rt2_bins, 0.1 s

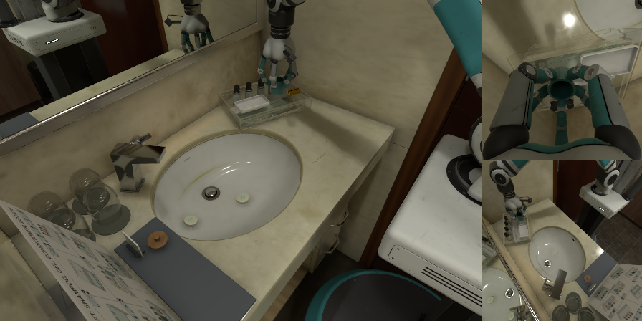R 666 -200 923, 0 1 -100, 100 2 0, 40, tips 0 -28 146, 27 -9 146, 16 22 146, -17 22 146, -27 -9 146. Base. Camera 149 565 1416, 50 -54 -68, -76 -65 -4

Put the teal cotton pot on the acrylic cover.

0 128 128 123 128 128 128 215 128 128 128 128 128 128 128 128 128 128 128 128 128 128 128 128 128 128
